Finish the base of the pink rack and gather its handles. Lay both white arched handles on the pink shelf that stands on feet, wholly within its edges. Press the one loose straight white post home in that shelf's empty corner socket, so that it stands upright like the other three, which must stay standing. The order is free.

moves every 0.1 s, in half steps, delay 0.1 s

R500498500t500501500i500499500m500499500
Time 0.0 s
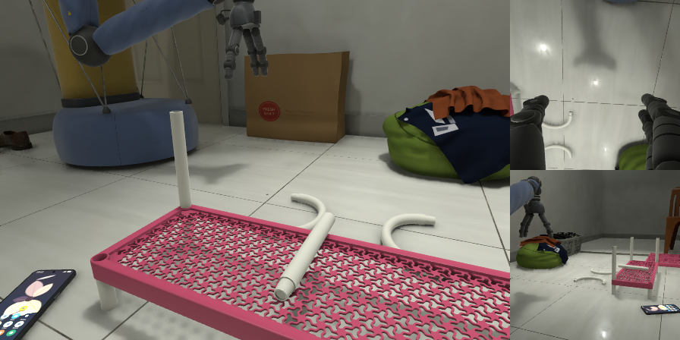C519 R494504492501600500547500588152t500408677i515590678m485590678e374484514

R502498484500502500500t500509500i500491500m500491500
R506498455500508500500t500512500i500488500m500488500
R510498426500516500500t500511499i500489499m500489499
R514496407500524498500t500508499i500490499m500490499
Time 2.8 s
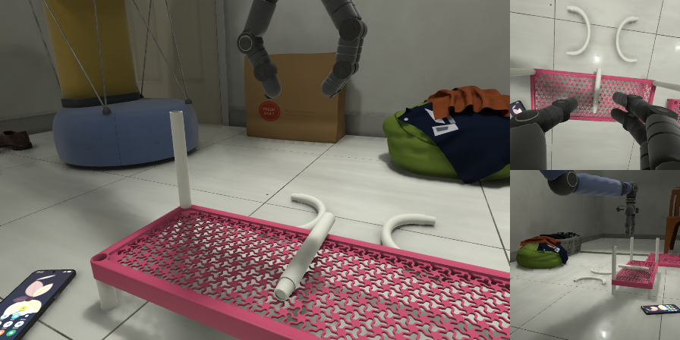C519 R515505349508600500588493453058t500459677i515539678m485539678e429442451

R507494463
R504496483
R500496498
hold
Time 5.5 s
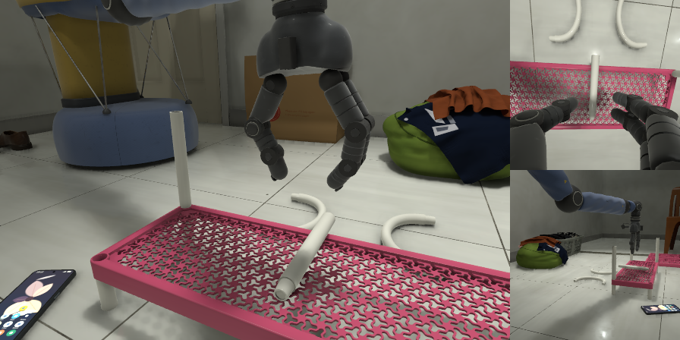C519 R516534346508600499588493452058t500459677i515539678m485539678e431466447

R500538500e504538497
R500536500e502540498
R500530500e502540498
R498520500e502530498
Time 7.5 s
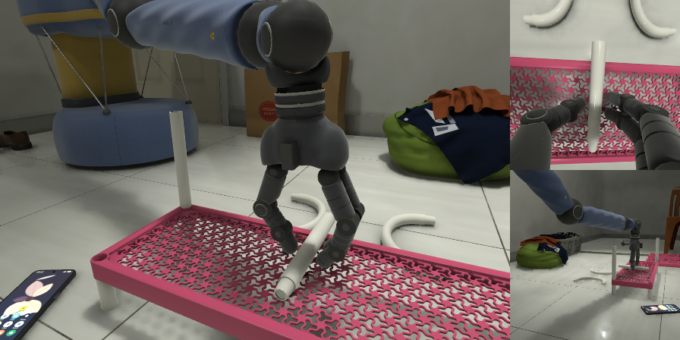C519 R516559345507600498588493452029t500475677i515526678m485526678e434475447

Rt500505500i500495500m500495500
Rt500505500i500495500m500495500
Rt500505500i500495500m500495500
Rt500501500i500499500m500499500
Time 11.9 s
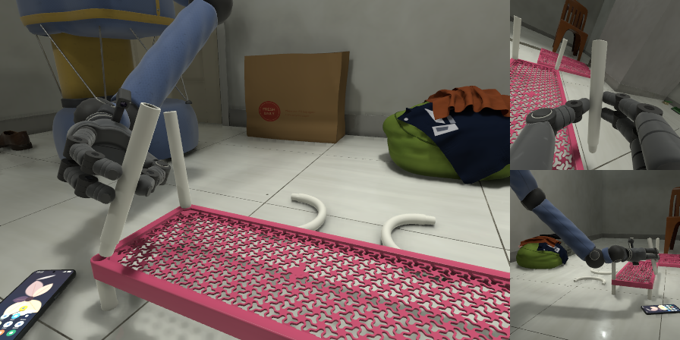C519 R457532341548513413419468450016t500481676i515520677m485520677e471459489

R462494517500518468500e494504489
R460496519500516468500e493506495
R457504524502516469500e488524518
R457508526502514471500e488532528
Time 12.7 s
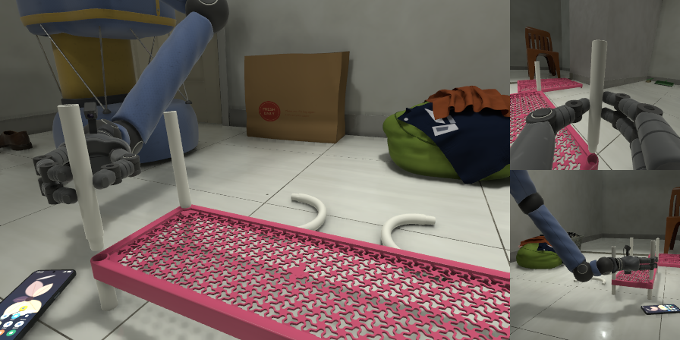C519 R442536349534501406406500466016t500481676i515520677m485520677e467467494

R500496500498502500500
hold
R500496502500500500500
R500496502
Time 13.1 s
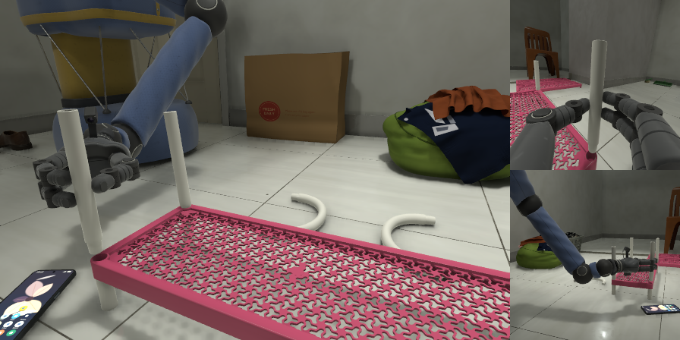C519 R442536349534500406406500466016t500481676i515520677m485520677e467467494

R500498502
R501504504
R501510508500500498500
R501508506
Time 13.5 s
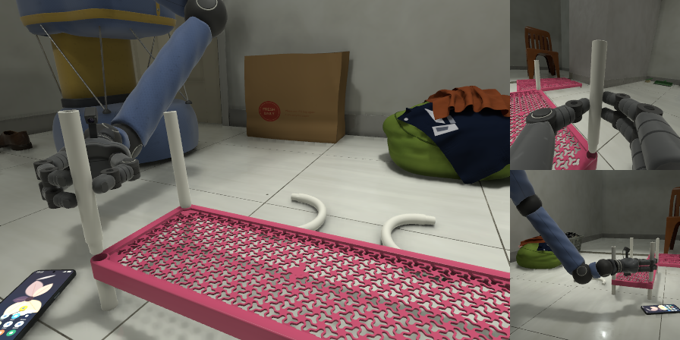C519 R442537349534500406406500466016t500481676i515520677m485520677e466468494

hold
hold
hold
hold
R502498498
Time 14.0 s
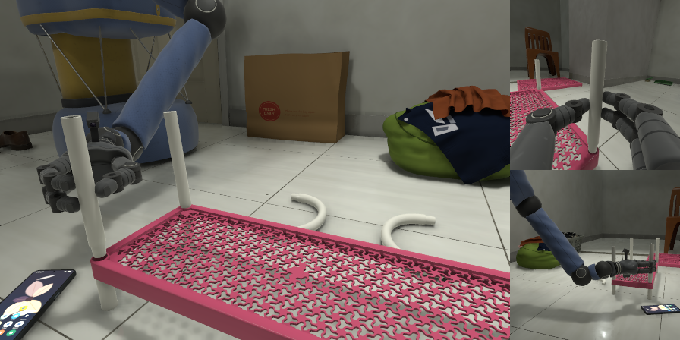C519 R442538350534500406406501466016t500481676i515520677m485520677e466468495

R502500498
R500504498
R500506500t500523490i500480492
R500506500
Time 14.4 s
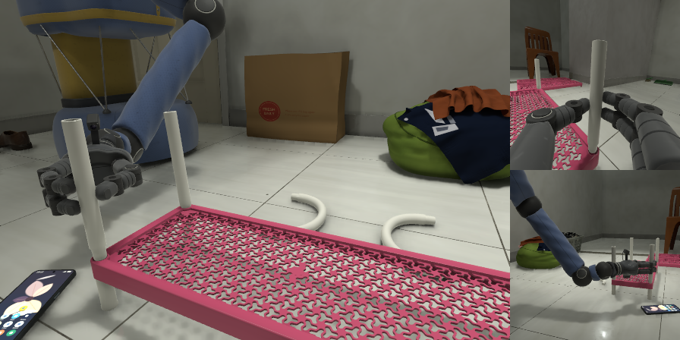C519 R442540349534500406406501466016t500481676i515520677m485520677e465469494

R498508502
R498508502
R498506502
hold
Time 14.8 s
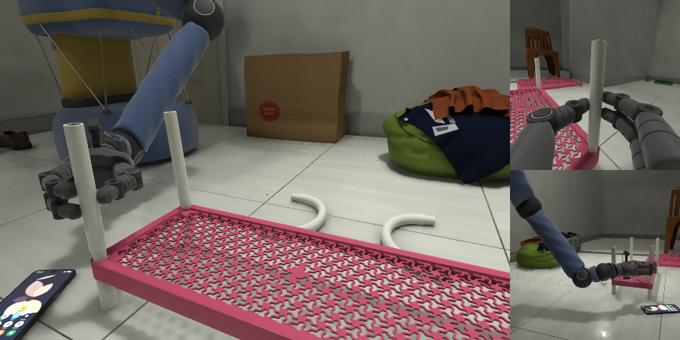C519 R442541349534500406406500466016t500481676i515520677m485520677e464470494

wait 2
R498508500
R498512500
R498514502
R498516502e493508493
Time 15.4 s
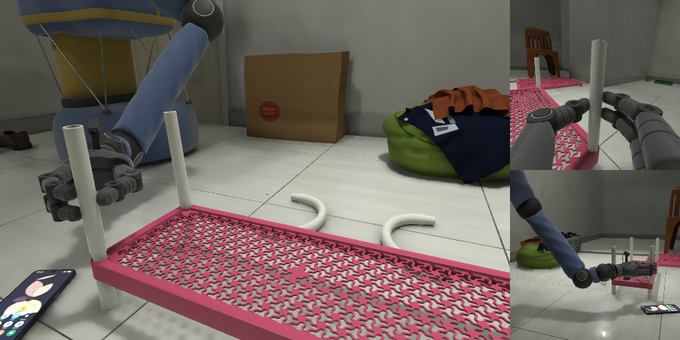C519 R442542349534500406406500466016t500481676i515520677m485520677e463471494

R498516502
R498516502
R498514502
R498514502
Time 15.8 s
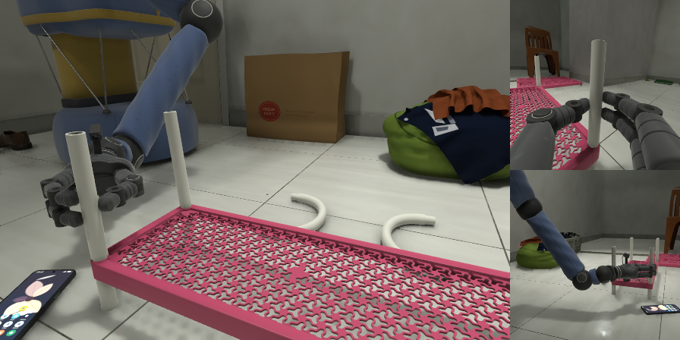C519 R442544349534499406406500466016t500481676i515520677m485520677e463472493

R498514502
Rt500524489i500481493
hold
hold
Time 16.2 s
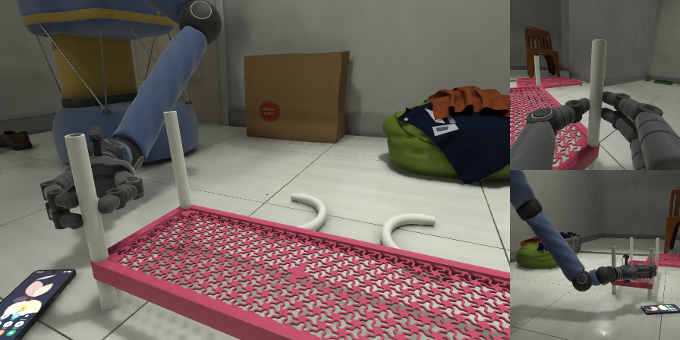C519 R442544349534499406406500466016t500482676i515520678m485520677e462472493

R500506502
R500500502
R500496500
R500492500
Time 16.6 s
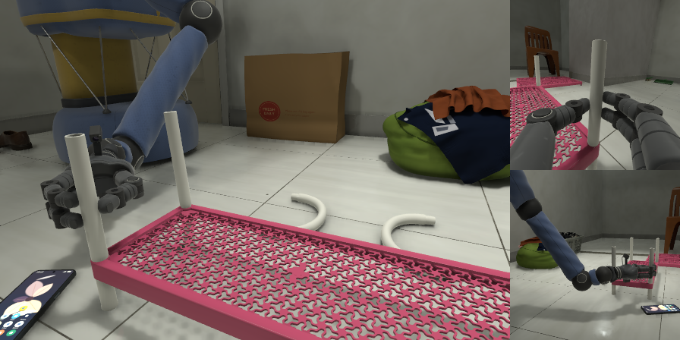C519 R442544349534500406406500466016t500482676i515520678m485520677e463472494

hold
R500492500
hold
hold
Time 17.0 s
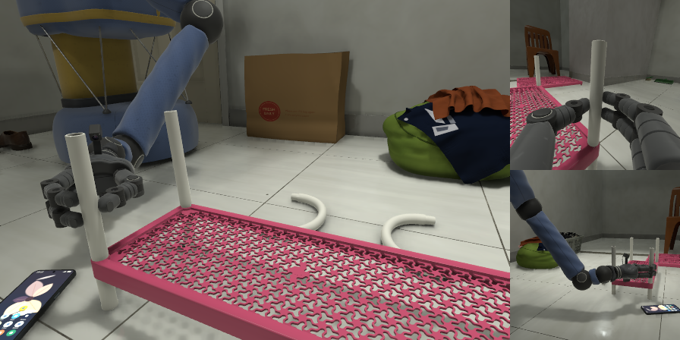C519 R442544349534500406406500466016t500482676i515520678m485520677e463471494

Rt500522490i500483493m500483493
R498498500t500510496i500492497m500492497
Rt500499500i500501500m500501500
R500498500t500498500i500502500m500502500
Rt500497500i500503500m500503500
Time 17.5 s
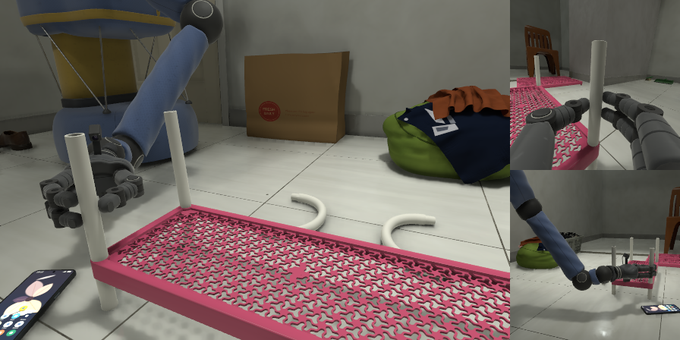C519 R442544349534500406406501466021t500479676i515522678m485523678e463472494

Rt500497500i500503500m500503500
Rt500493500i500506500m500506500
Ri500504500m500504500
hold
Rt500498500
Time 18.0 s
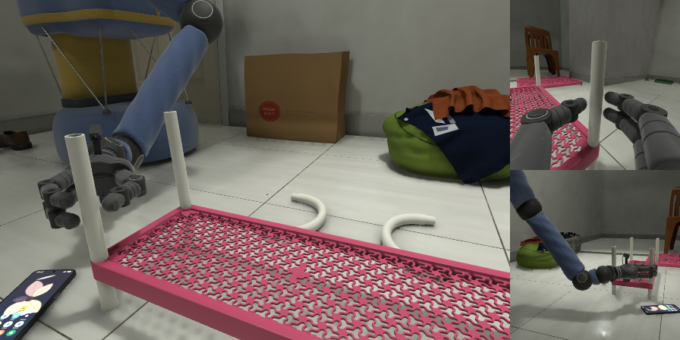C519 R442544349534500406406501466032t500472676i515527678m485527678e463472494

R499494504t500495500i500505500m500504500
R489480526506500499500t500487500i500512500m500512500e520480514
R484464545514502498500i500512500e540456527
R488446546524502495500e557430535
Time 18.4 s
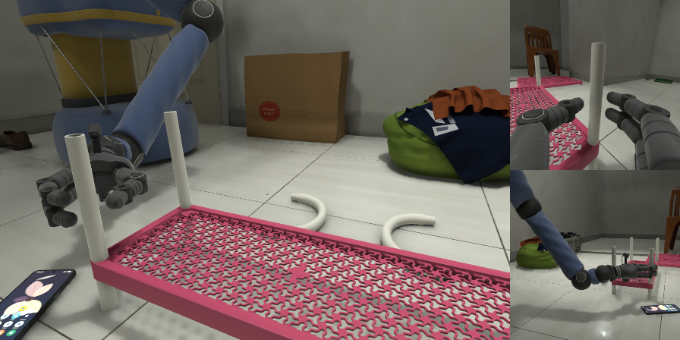C519 R441542353534503406406502466047t500464676i515534678m485534678e467467497

R497436537531504492500e566408530
R506430527535504491500e570390523
R511432521537504493500e565384516
R514440516533504494500e557384507
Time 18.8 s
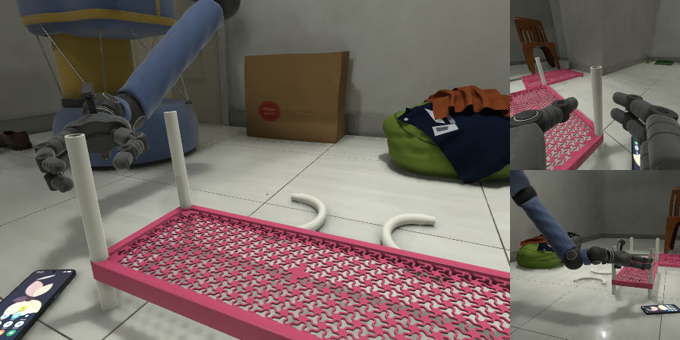C519 R440528360532526409406516471058t500459676i515540678m485539678e481446502

R520448515529504494500e549380491
R524452513528504496500e543378490
R528454510528502496500e538376495
R532456510526502497500e531374492
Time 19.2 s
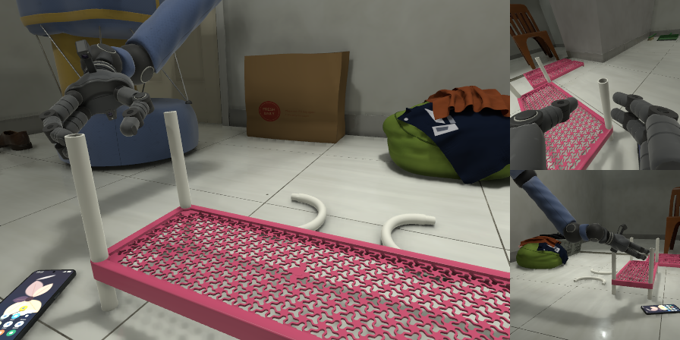C519 R445519363532542415406524477058t500459676i515540678m485539678e490422501

R536458511528502496500e525374491
R544462512530502498500e520358481
R550462512530502498500e509352462
R558464512532502498500
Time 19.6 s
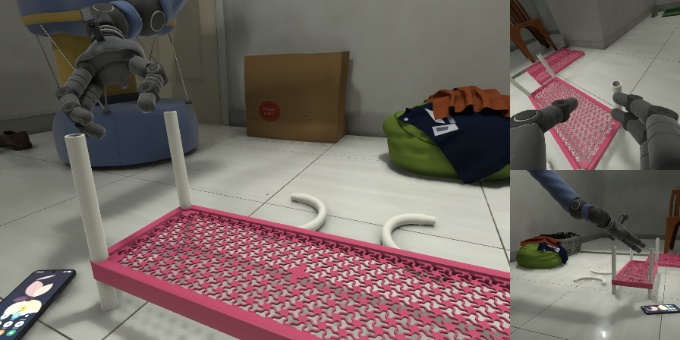C519 R452513365531555423406530483058t500459676i515540678m485539678e494393497

R566466513536502499500
R577474516538502501500e492396471
R585476515538502501500e484392458
R591480514540504501500
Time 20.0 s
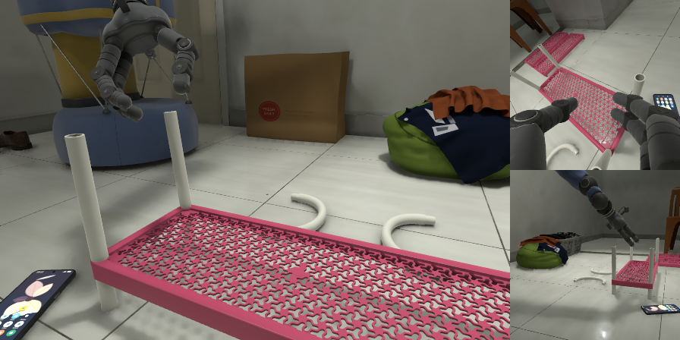C519 R466508368530571437406534493058t500459676i515540678m485539678e493372493

R597488517541504503500
R599492515541504503500
R603502517539504505500e484466454
R607508516537504505500e483478450
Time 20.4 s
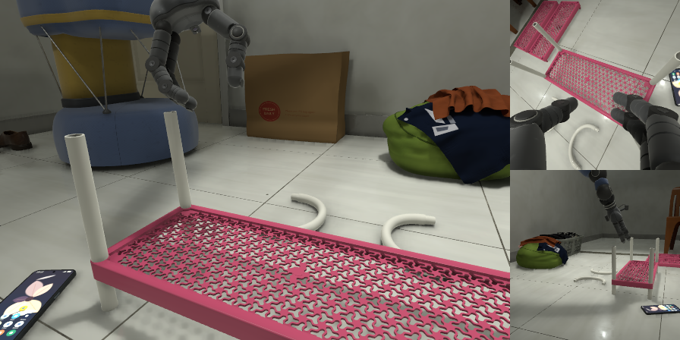C519 R489508373526588461405531508058t500459676i515540678m485539678e490360488

R607514516535506507500e485496448
R605520518531508508500e487510451
R603520517527510508500e487518447
R603524519523512509500e494546456
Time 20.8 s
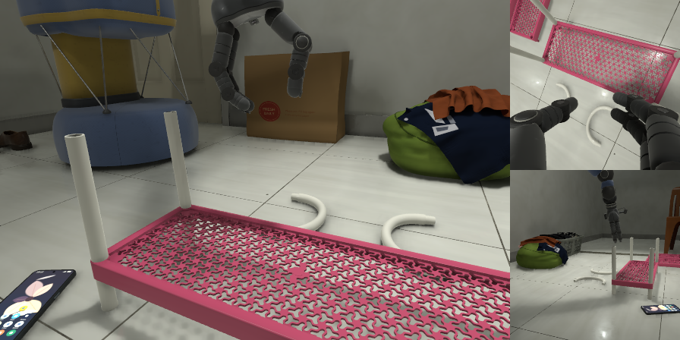C519 R512513377518597481405522520058t500459676i515540678m485539678e487360479

R601528517522512511500e498566466
R601532519517512510500e501584474
R599534519511510509500e501596478
R598538521507506505500e501600480
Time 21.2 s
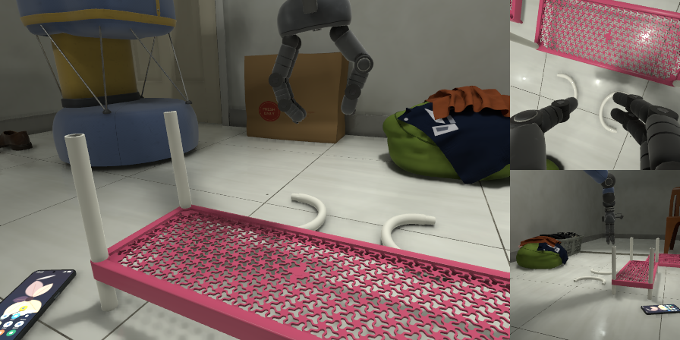C519 R531519380510599492406512531058t500459676i515540678m485539678e488376474

R598538521e493592477
R591538520e489586475
R584534521e486582474
R571530517e481576466
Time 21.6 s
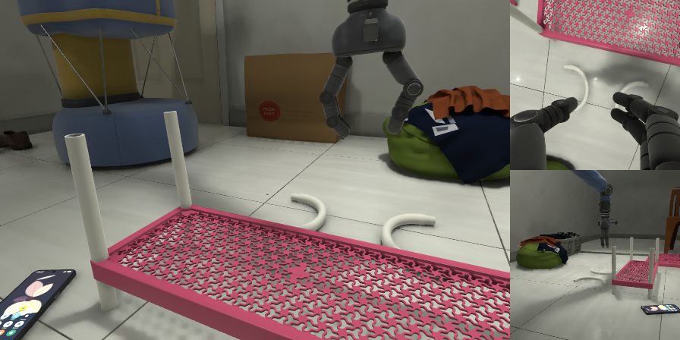C519 R551528385507600494406509532058t500459676i515540678m485539678e486393469

R556522515e479568464
R538514511e482550470
R517504506e489526481
hold
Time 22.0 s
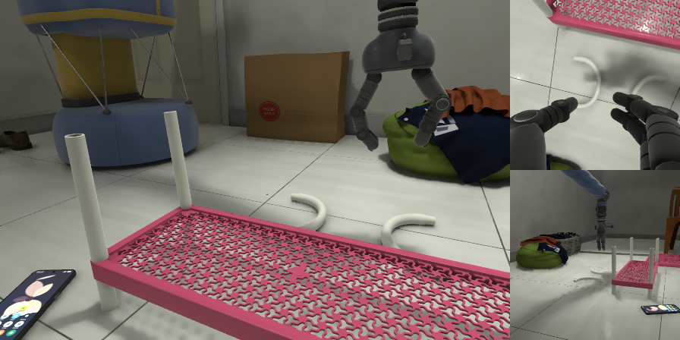C519 R562533388508600493406509532058t500459676i515540678m485539678e483402465

hold
hold
R498500500
R498510500e492526487
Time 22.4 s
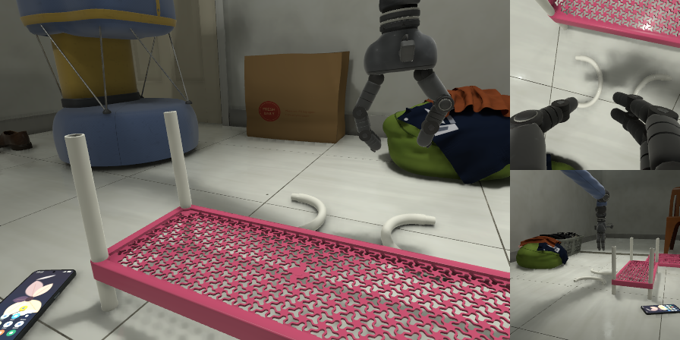C519 R562533387508599493406510532058t500459676i515540678m485539678e484402465

R498522500e492538487
R498536502e492552487
R498538502e492552487
R498534502e494546487
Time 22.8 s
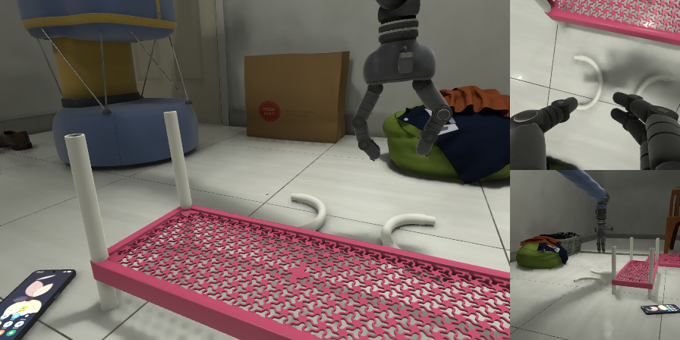C519 R562539387508599494406510532058t500459676i515540678m485539678e483409465

R500528500e492544487
R500526500e494544489
R498534502e494548489
R498532502e494546489
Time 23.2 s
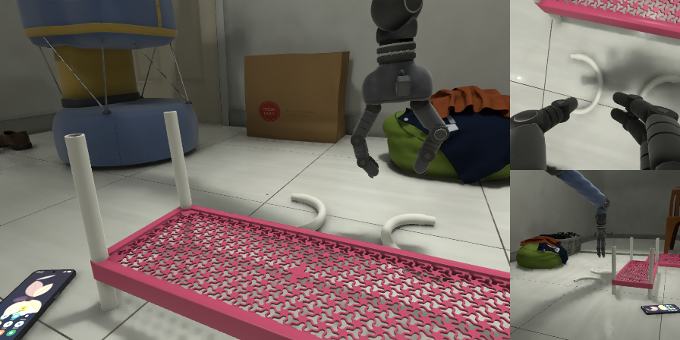C519 R562548387508599494406510532058t500459676i515540678m485539678e483417464

R498526502e495542491
R500520500e495538491
R500528502e494544489
R498532500e494546489
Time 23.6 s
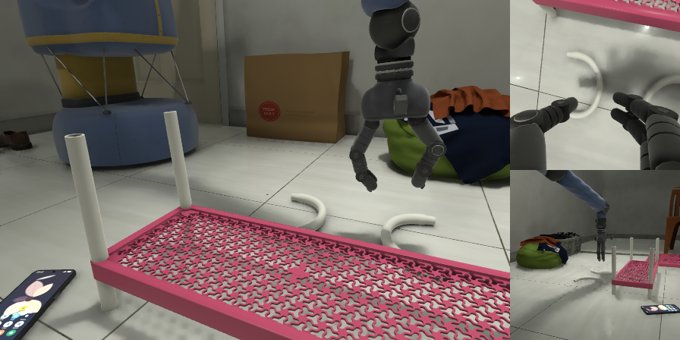C519 R562554387508599493406510532058t500459676i515540678m485539678e483423464

R498534502e495550491
R498530500e494546489
R498528502e495544491
R500526500e494540489
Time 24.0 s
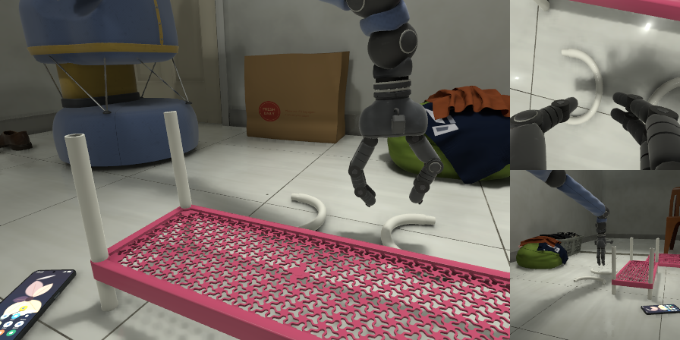C519 R562561387508599494406510532058t500459676i515540678m485539678e483431464

R500526502e497542492
R498518500e499536496
hold
hold
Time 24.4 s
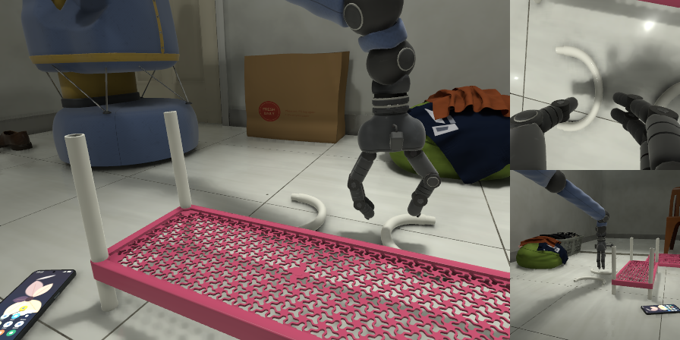C519 R562567387508599494406510532058t500459676i515540678m485539678e484436465

hold
hold
hold
R498520502t500504500i500495500m500495500
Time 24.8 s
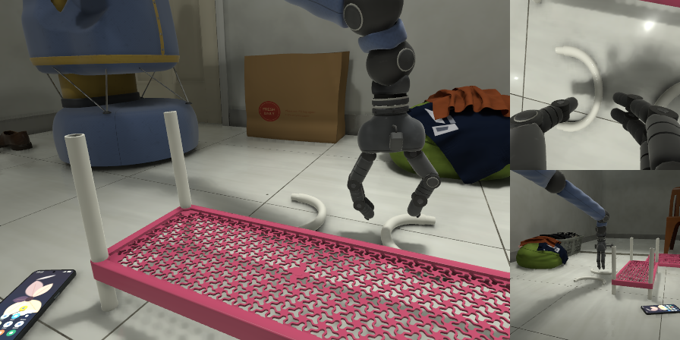C519 R562566387508599493406510532058t500459676i515540678m485539678e483436465

R496542503
R494554501t500504500i500495500
R496544501t500504500i500495500m500495500
R496530501t500504500i500495500m500495500
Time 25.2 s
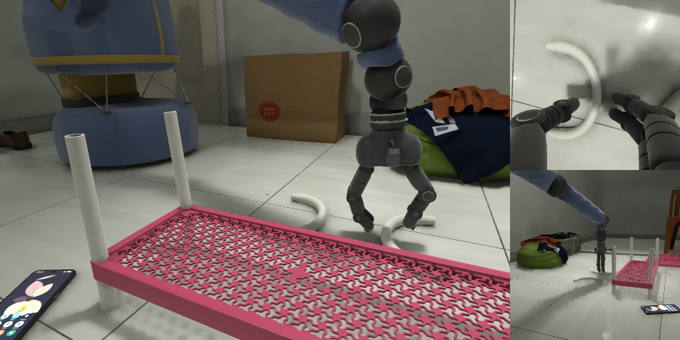C519 R562576388508599494406510532050t500463676i515535678m485535678e480444462

R498518502t500504500i500495500
R500506500t500504500i500495500m500495500
Rt500504500i500495500
Rt500504500i500495500m500496500
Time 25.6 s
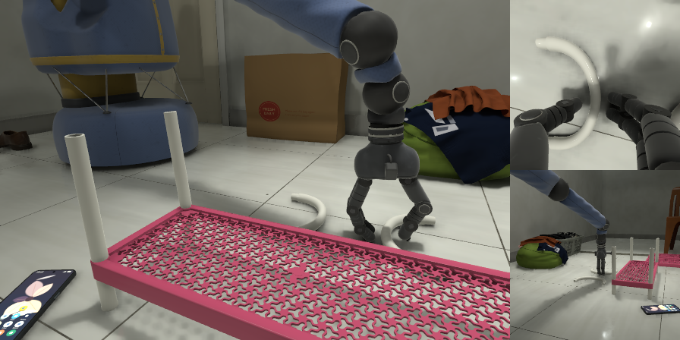C519 R562579388508599494406510532038t500468676i515528678m485529678e479446460

Rt500504500i500495500m500496500
Rt500504500i500495500
Rt500504500i500495500m500496500
Rt500504500i500495500
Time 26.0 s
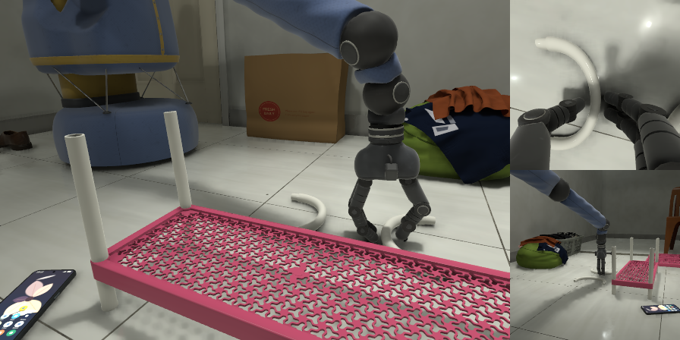C519 R562579388508599494406510532030t500473676i515523678m485526677e479446460

Rt500504501i500495500m500497501
Rt500504501i500495500m500497501
Rt500504500i500495500m500497501
Rt500506500i500495500m500496500
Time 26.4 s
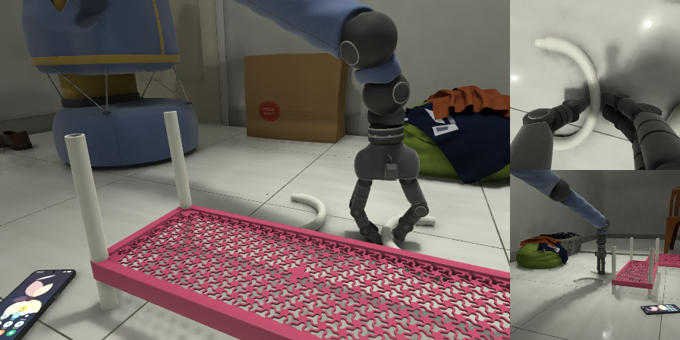C519 R562579388508599494406510532020t500477677i515518678m485523678e479446460

Rt500506500i500495500m500495500
Rt500500499i500500499
Rt500499499i500500499m500496500
R498496502m500496500
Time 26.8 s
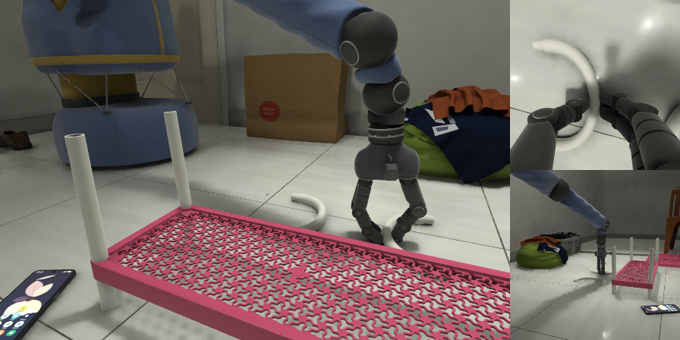C519 R562579388508599494406510532015t500480677i515516678m485518678e479446460

R496474501m500496500
R492448501500496500500m500496500
R480422499502486502500t500509497i500494498m500495498
R465414495503476506500t500519493i500487495m500489495
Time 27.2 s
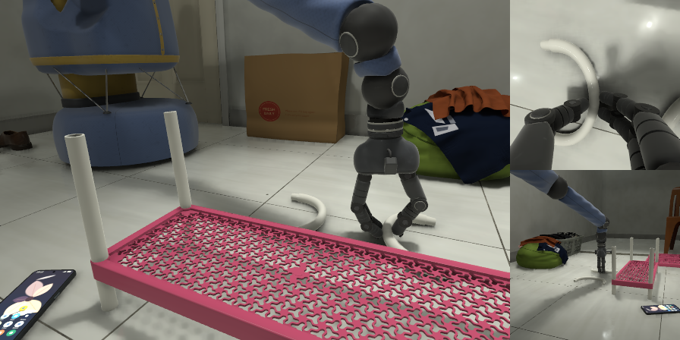C519 R560570387509599495405510528013t500479676i515516678m485514678e483438465

R450420488505468505500t500526488i500481492m500483492
R439432484505464505500t500523489
R430444477505462505500t500523489i500480491m500481491
R426454473505462505500t500522490i500480492
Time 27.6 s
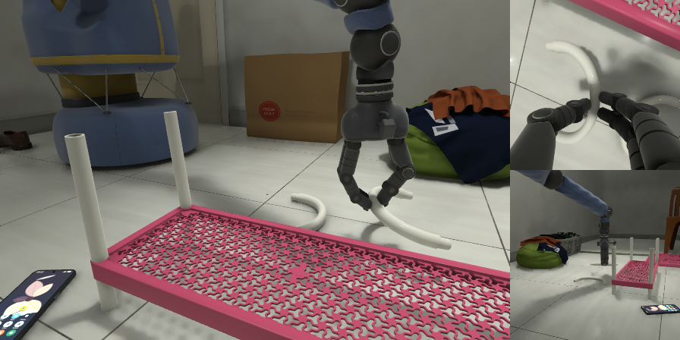C519 R549557385507600498400507507009t500483675i515515677m485515678e486428470

R423464466504464503500e492488473
R421472464504464503500
R418476462504462501500
R420480462504462499500e485496464
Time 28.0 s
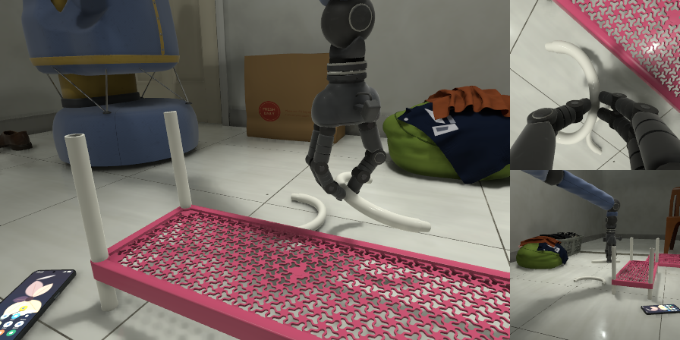C519 R533550378504600503402505480009t500483675i515514678m485514677e485425467

R422486458504464499500e478490455
R424488456502464500500e479488448
R424494456502462498500e475492451
R423496454501462496500e473500451
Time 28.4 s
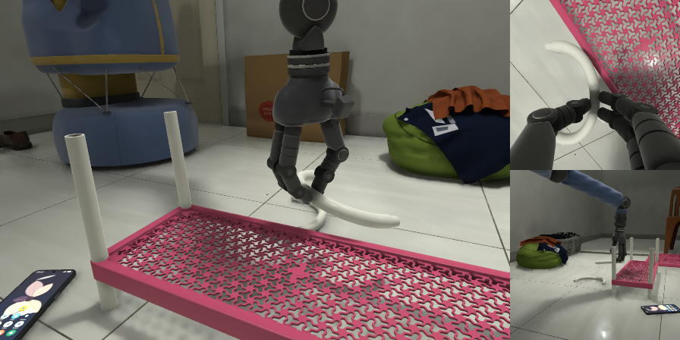C519 R514548367504600507413507450009t500483675i515514678m485514677e482421459

R425500453499464496500e475496447
R425502453499464496500e471500447
R427502453499464496500
R427510451497464496500e469518452
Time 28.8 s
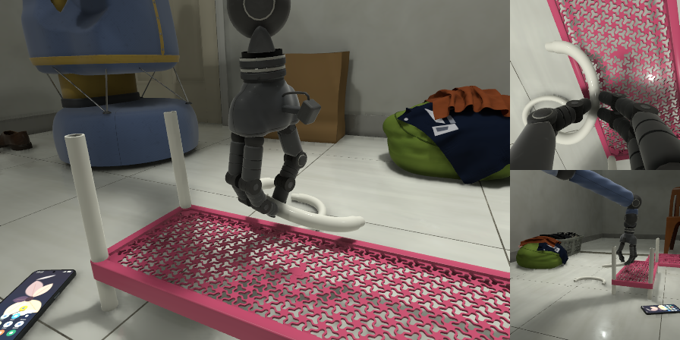C519 R498549357505600508430510429009t500483675i515514678m485514677e476421449

R429514451497464494500e465510446
R433518452497466494500e463520450
R440522456496474497500e470534456
R453522464496484497500
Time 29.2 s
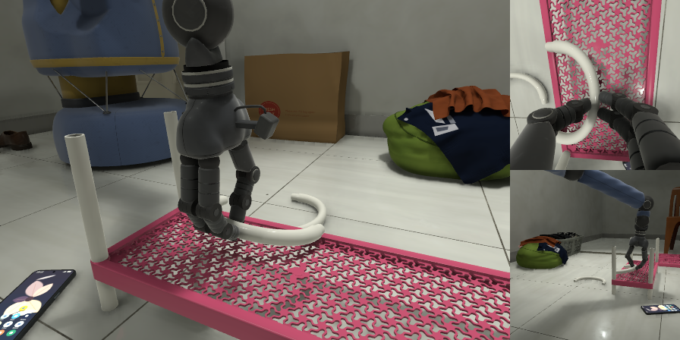C519 R485553348507599508448510415009t500483675i515514678m485514677e470423440

R467528476498492498500
R482524486
R493514495t500520491i500479490m500480491
hold
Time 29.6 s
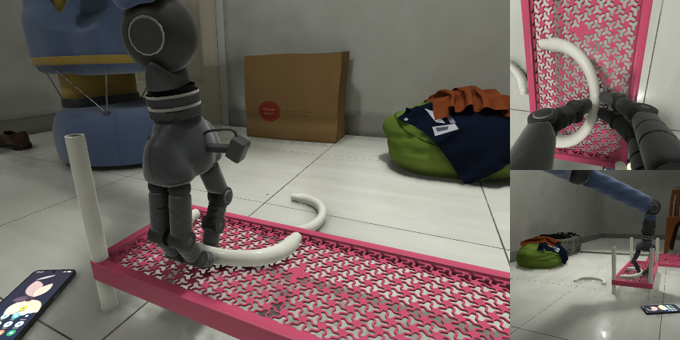C519 R479559343507599508453510412008t500484675i515515678m485515678e467428436

hold
Rt500515494i500484493m500485494
Rt500505498i500494498m500495498
Rt500499500i500501500m500501500
Rt500498500i500502500m500502500
R498502502t500497500i500504500m500503500
Rt500496500i500504500m500504500
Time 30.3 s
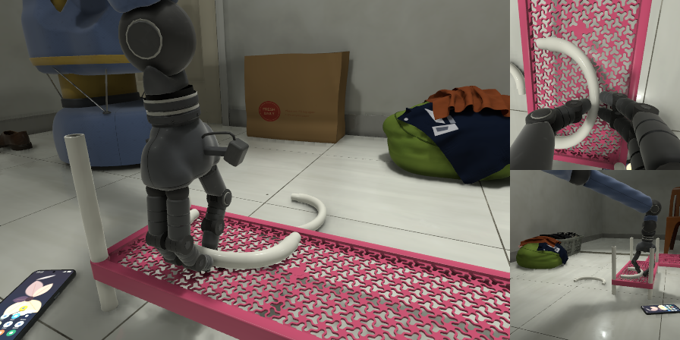C519 R479559343507599507453510412013t500481675i515517678m485517678e467428436

Rt500493501i500509500m500508500
Rt500492502i500509500m500510501
Rt500496501i500509500m500510501
Rt500499501i500507500m500508501
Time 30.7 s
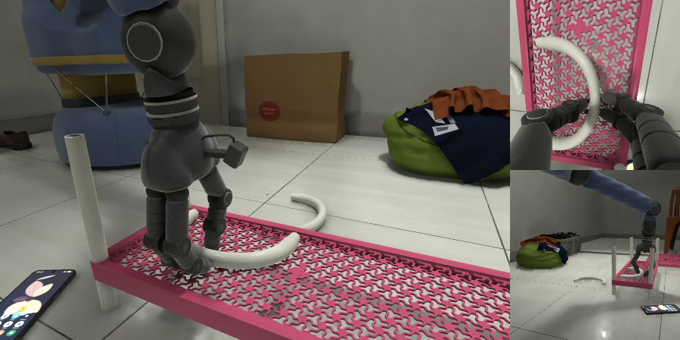C519 R479559343507599507453510412027t500474676i515524678m485522677e467428436

Rm500507501
Ri500502500
hold
Ri500499501m500504502
hold
R502494502t500494500i500505501m500510502
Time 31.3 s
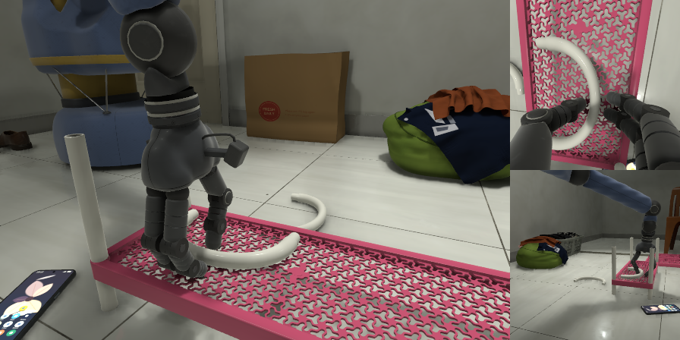C519 R479559343507600507453509412031t500474677i515528678m485526678e467428436

R510476513500498498500t500486500i500515500m500520501
R520458530500494498500t500486500i500514500m500522501
R539454551498484500500i500507500m500510500
R549464568496474503500m500499500e545482569
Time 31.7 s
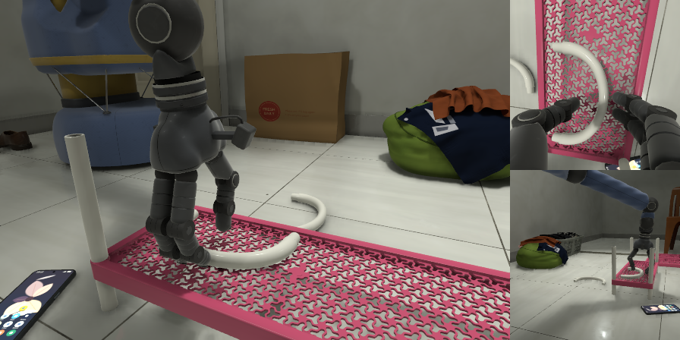C519 R483553349507599507458509410061t500460677i515541678m485546679e472424443

R559478577496468501500m500494499e543470565
R561486581496466501500e541476567
R559496581496464503500e540502573
R559500581496464503500e538514576
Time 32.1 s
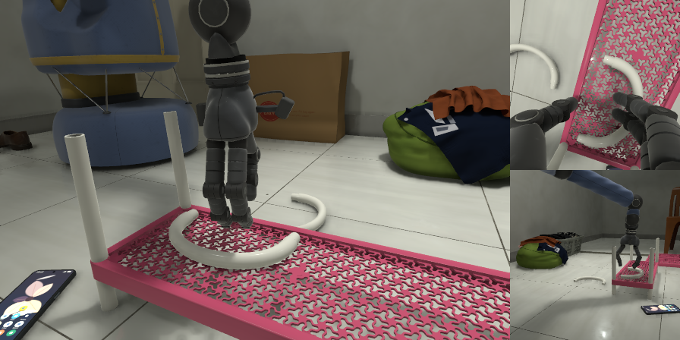C519 R496550366505600505482506402059t500459677i515540679m485540678e482419460

R559508579496466501500e533522578
R559512577496466501500e530524571
R559520577496464503500e524526572
R556526573496466501500
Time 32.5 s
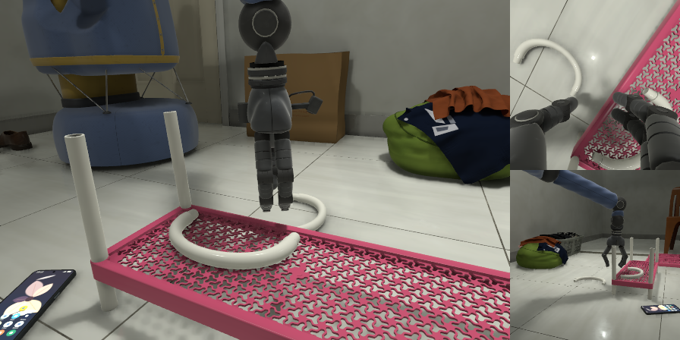C519 R510554384503600503512503401059t500459677i515540679m485540678e489422477

R547542564496472501500
R539546547496478501500
R524548531498488500500
R512544517
